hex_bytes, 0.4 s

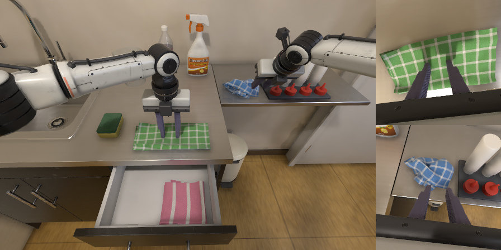R 279 373 577, 0 79 61, 100 0 0, 35. L -60 442 388, -1 100 0, 100 1 0, 38. Base. Head 0 46. Camera 1370, 0 72 70, 100 0 0

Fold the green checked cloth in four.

800800800800800800B9E80080081B800800800C08800800800800800
